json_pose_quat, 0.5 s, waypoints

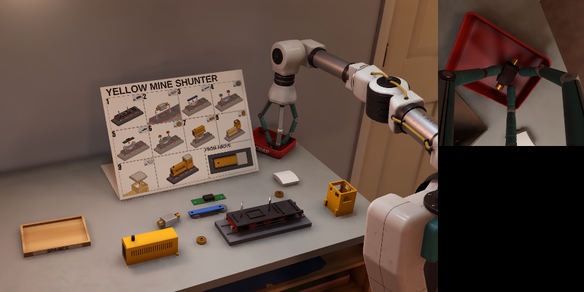R 786 -281 26, 0 0 -100, -92 -40 0, 32, tips 0 -26 200, 18 11 199, -18 11 199. Camera -419 768 878, 72 -50 -48, -54 -84 5
{"arm": {"position": [0.786, -0.281, 0.026], "rotation": [0.000, 0.836, -0.548, -0.001], "gripper": 0.032, "thumb": [0.000, -0.026, 0.200], "index": [0.018, 0.011, 0.199], "middle": [-0.018, 0.011, 0.199]}}

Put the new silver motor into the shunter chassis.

{"arm": {"position": [0.758, -0.258, 0.143], "rotation": [-0.001, 0.880, -0.475, -0.002], "gripper": 0.043, "thumb": [0.000, -0.029, 0.200], "index": [0.024, 0.014, 0.200], "middle": [-0.024, 0.014, 0.199]}}
